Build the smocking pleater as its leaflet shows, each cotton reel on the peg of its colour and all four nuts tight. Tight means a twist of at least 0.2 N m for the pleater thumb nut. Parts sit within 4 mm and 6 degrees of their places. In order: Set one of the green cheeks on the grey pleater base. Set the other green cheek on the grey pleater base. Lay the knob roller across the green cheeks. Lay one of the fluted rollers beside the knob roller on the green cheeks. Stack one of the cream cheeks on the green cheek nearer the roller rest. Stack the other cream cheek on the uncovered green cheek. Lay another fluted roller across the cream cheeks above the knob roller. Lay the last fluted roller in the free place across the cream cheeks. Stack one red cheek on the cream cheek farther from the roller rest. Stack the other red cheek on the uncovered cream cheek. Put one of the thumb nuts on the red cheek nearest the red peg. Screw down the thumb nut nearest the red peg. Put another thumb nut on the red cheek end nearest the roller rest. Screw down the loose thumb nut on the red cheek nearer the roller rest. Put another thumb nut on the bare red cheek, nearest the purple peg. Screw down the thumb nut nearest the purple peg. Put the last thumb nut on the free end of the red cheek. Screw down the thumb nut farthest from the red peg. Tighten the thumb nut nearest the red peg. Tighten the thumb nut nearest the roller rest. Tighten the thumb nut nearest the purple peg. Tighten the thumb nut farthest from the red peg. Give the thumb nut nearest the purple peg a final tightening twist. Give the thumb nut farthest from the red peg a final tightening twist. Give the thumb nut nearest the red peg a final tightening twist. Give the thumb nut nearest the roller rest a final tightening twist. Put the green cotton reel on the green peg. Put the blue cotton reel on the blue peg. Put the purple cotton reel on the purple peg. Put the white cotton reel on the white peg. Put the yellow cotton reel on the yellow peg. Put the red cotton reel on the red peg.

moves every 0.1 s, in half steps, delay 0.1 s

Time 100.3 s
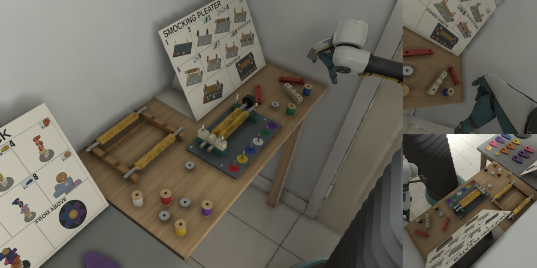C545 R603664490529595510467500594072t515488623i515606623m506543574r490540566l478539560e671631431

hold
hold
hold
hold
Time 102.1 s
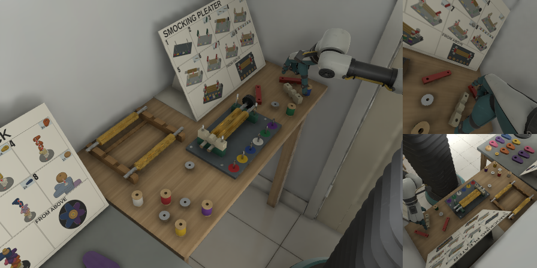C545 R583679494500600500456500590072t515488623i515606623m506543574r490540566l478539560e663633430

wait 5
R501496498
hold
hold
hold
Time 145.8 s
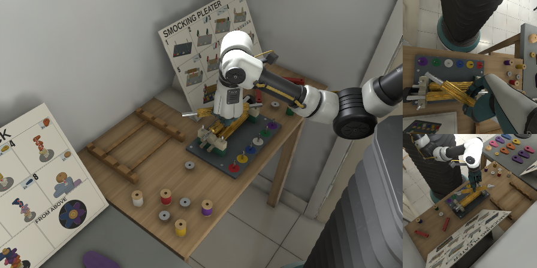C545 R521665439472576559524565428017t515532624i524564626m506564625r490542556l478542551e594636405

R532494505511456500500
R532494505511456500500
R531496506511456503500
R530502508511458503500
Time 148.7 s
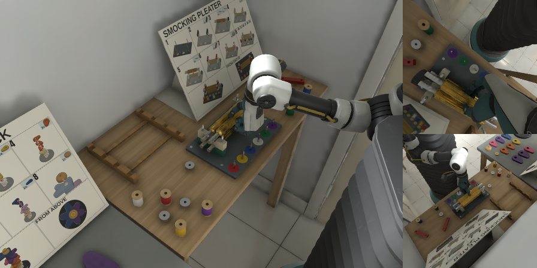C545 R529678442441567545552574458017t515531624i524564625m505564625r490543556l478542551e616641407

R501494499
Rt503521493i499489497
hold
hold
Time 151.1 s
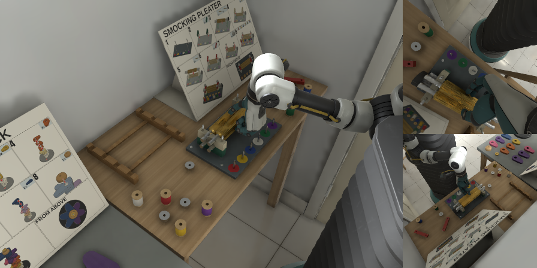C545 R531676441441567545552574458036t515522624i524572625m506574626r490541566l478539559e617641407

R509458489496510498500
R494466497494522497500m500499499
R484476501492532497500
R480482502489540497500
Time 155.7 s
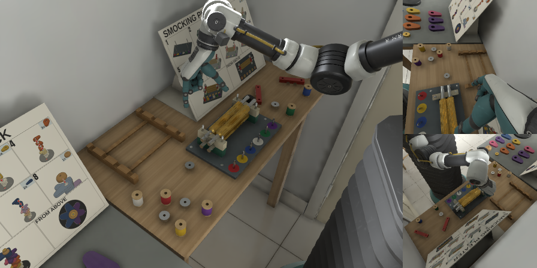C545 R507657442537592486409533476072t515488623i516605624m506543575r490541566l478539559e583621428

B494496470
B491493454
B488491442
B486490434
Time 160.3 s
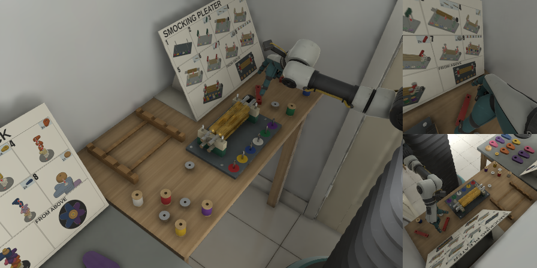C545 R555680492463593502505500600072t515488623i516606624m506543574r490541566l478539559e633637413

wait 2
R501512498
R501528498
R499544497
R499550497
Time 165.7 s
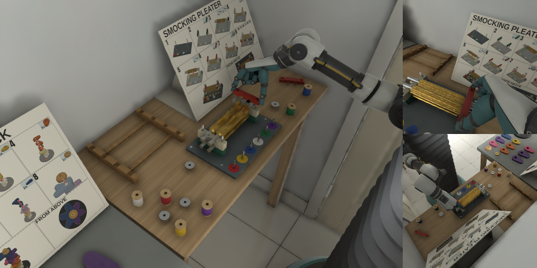C545 R540670463477591467420501559060t515496625i515596626m506545562r490542556l478542551e633637415

R502508496
R501510498
R499508497
R499508497
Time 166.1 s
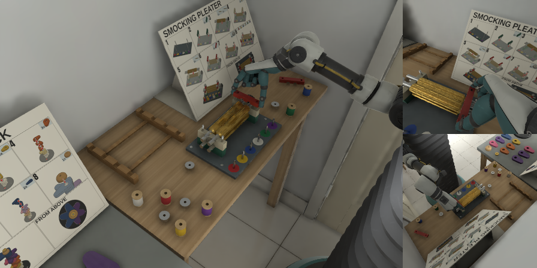C545 R540673463477591467420501559060t515496625i515595626m506545562r490542556l478542551e633637414

R499508497
R502510496
R501512498
R501496498
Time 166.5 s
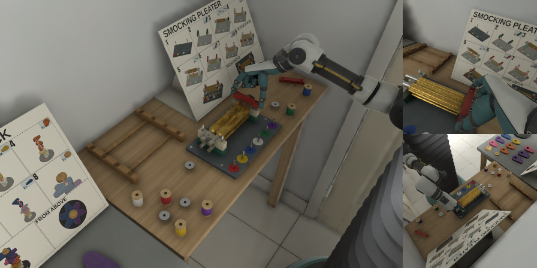C545 R540673463476591467420500559060t516495625i516595626m506545562r490542556l478542551e633637414

hold
R499498497
hold
hold
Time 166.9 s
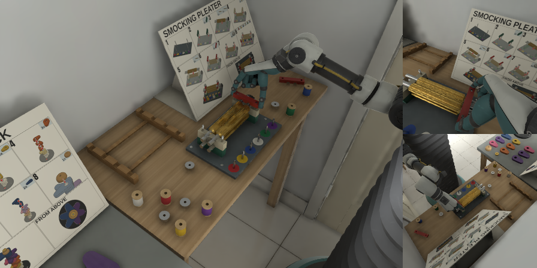C545 R540673463477591467420501559060t516495625i515595626m506545562r490542556l478542551e633637414

hold
R501498498
R503498497
R503500499
R501500498
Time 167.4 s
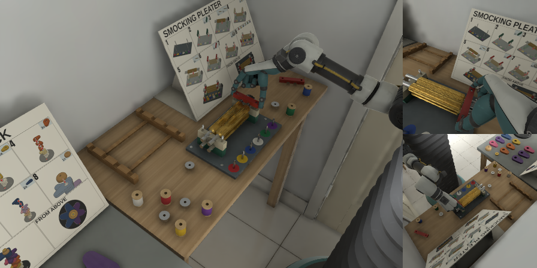C545 R540673463477591467420501559060t516495625i515595626m506545562r490542556l478542551e633637414

hold
R497494497
R498496495
R502496494
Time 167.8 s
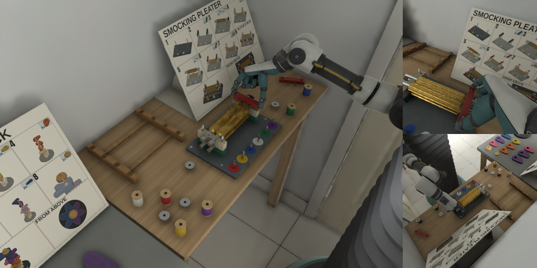C545 R540674463477591467420501559060t515495625i515595626m506545562r490542556l478542551e633637414

R502498496
R501500498
R500502500
R501504498
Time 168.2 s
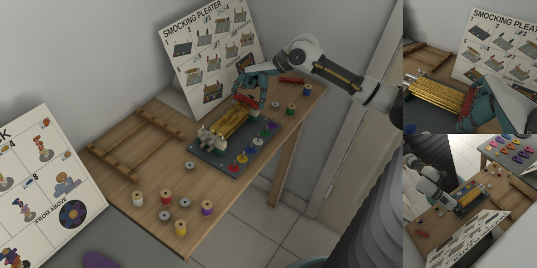C545 R540674463477592467420501559060t515495625i515595626m506545562r490542556l478542551e633637414

R501506498
R501506498t502522502i500480501r500501500
R501506498
R501506498
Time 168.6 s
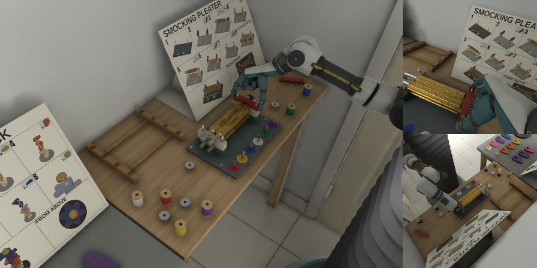C545 R540676463477591467420501559060t515495625i515595626m506545562r490543556l478542551e633637414

R502506496
hold
hold
R498498499500500500500
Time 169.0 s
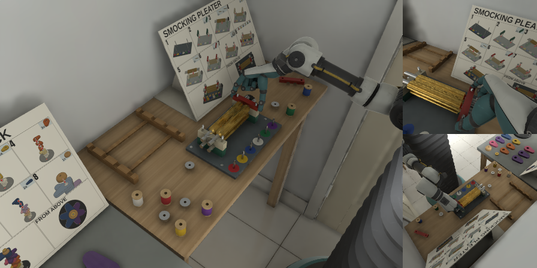C545 R540676463476591467419500559060t516495625i515595626m506545562r490543556l478542551e633637414

hold
hold
hold
R499498497t499522502i501480501
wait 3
Rt500521502i501481501
Rt500510501i501491501
Rt500499500i500501500
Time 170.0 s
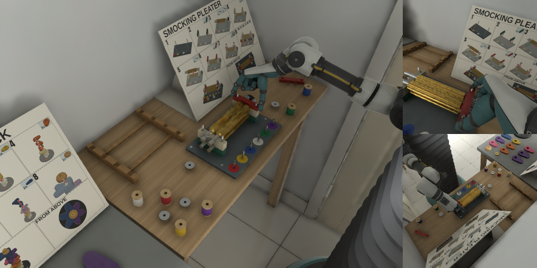C545 R540676463476591467419500559060t516495625i515595626m506545562r490543556l478542551e633637414

Rt500498500i500502500
Rt500496499i499504500
Rt500496499i500507499m500499503r500498502l500499502
R501496498t500496499m500498507r500499504l500499503
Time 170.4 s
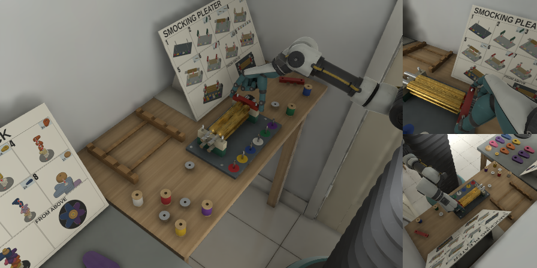C545 R539676463476591467419500559066t516491624i514599625m506545562r490543556l478542551e633637414

Rt500499500m500498507r500498507l501498506
Rm500499507l501499503
Rm500500505r500500504
Rr500500502l500500502
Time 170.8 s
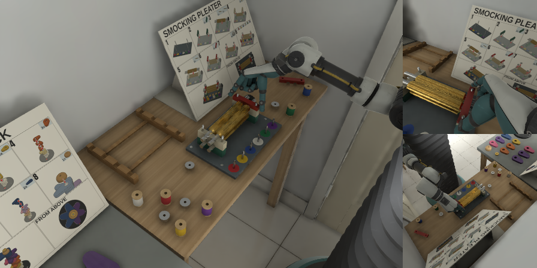C545 R539676463476591467419500559069t516489623i515604624m506543571r490541563l478540556e633637414

Rm500501502r500500502
hold
Rr500500502l500500502
R501494498t499498499i500502499r500499501
R501480498
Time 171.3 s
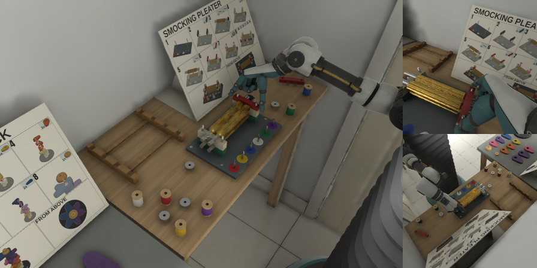C545 R540676463476591467419500559069t516489624i515604624m506544574r490541566l478540558e633637414

R506468502502500496500l501499501
R519462517509494493500t500499500
R538468538519488486500
R557480559529480482500
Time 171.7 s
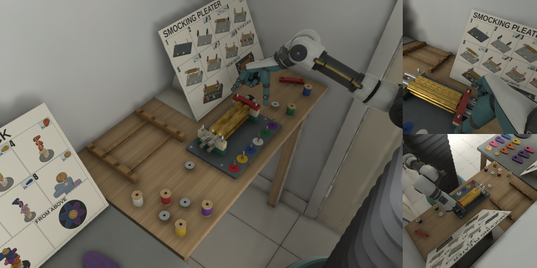C545 R542671465480593471418500557071t515487623i515602625m506544574r490540566l479539560e633636415

R570494571535476478500
R574504575537474479500
R576510576539474480500
R577512579543474481500
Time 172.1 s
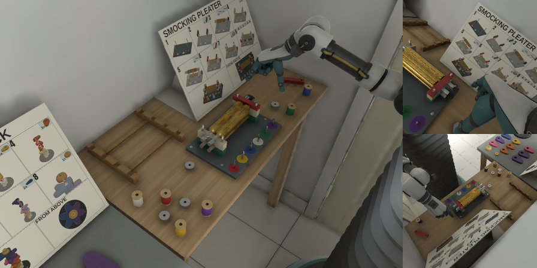C545 R556671481496600491410500544070t515487623i515602625m506544574r490540566l479539560e639635423

R578514577544476484500
R578516577543476486500
R577518574542476488500
R575520573543476490500
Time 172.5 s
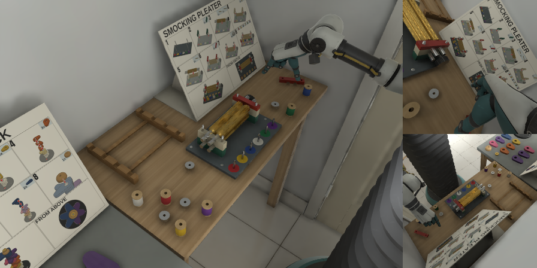C545 R572675498506598521404500528070t515487623i515602625m506544574r490540566l479539560e650633429

R571520567541478491500
R557518555533482494500
R542516540524486495500
R524514521514492497500
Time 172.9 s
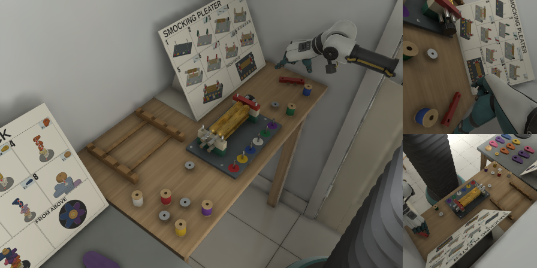C545 R585679512506589545401500514070t515487623i515602625m506544574r490540566l479539560e662631433

R509510508
R502506501
hold
hold
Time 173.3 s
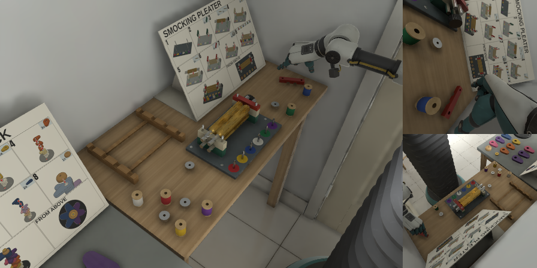C545 R587681514506587549401501511070t515487623i515602625m506544574r490540566l479539560e664631433

hold
R499510497502500501500
R500526500
R500542500
R500546500
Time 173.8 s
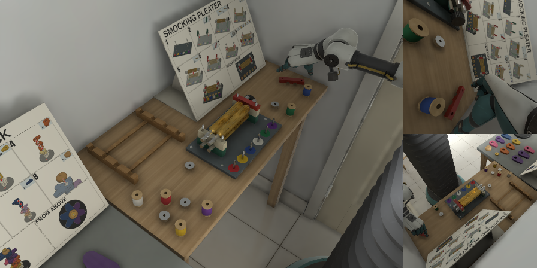C545 R587685514506587550401500511070t515487623i515602625m506544574r490540566l479539560e663632432

R499540497
R499526497
R499510497
hold
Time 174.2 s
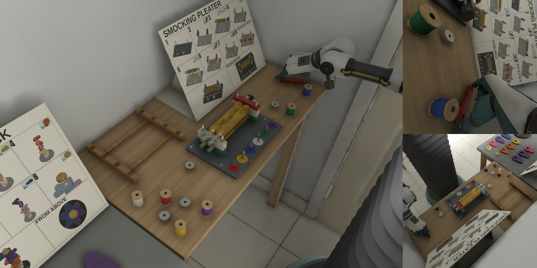C545 R587692514506587550401500511070t515487623i515602625m506544574r490540566l479539560e659633430

hold
Rt500506501i500496500
Rt500512501i500496500
Rt500508501i500501500
Rt500506502i501500500
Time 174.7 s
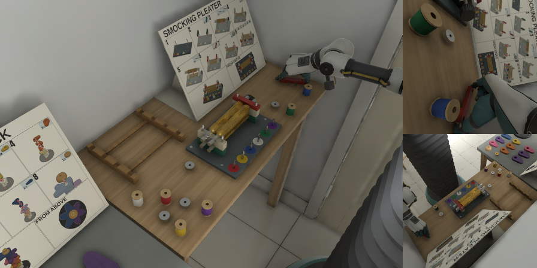C545 R587692514506586550401500511064t515492624i515597626m506544574r490540566l479539560e659633430

Rt500511503i501490502m500500498r500501498l500500498
Rt500519503i500480503m500500497r500500497
R501498498t501522503i501481503m500500497r500500497l501500497
Rt501523503i501483502m500500497r500500497
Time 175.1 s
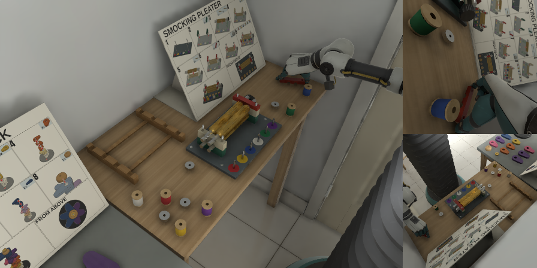C545 R587692514506586550401500511062t515493624i515596626m506544572r490540564l479539558e659633430

Ri501484502m500500497r500500497l501501497
Rm500500497r500500497
Rm500500497r500500497l500500498
Rm500500497r500500497l500500498
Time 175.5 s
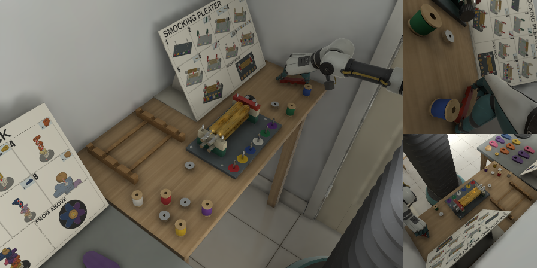C545 R587692514505586550401500511062t515492624i515595627m506544568r490540560l479540555e659633430

R500490496
R499472493500504500500m500500497r500501498l500501498
R493452482500514500500
R485438463500530500500
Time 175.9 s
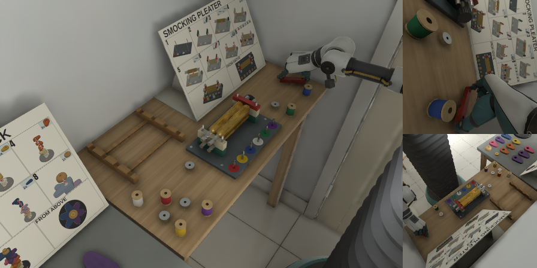C545 R587689514506586550401499513052t515499626i515587628m506544565r491540558l479540552e660633430

R477428451501542498500t500510500i500497500m500501499r499501499l500501499
R475424446501548498500t499494497i499507497m500499508r499499507l500499505
R477430447500548500500t499485497i499518496m500499508r500499507
R485454463500532500500
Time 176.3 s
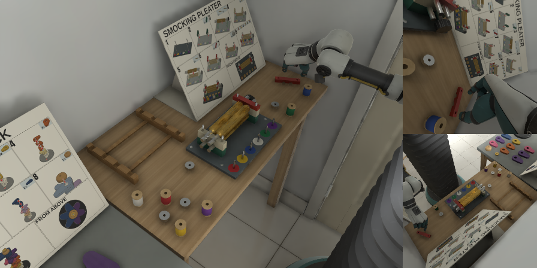C545 R583676504520587546408500540034t515512626i515579628m506543568r490540561l479540554e658637423

Ri500511498m500501505r500500502l500500502
R499496497r500500502l500500502
Rm500500502
Rr500500502
